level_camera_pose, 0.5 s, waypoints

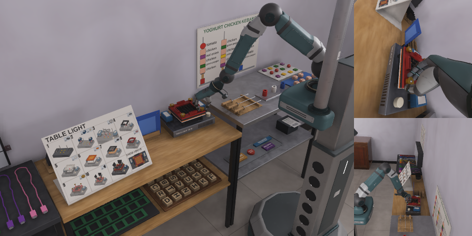R 107 914 1515, -3 98 20, -100 -4 4, 20, tips 14 29 124, 24 62 126, 7 64 125. Base. Camera 1033, -2 54 84, 100 3 0
R527728629497598520400496504020t500500500i500500500m500500500 B500500500

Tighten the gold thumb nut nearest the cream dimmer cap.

R527729628495600497407497536000t503530488i497485494m499483494
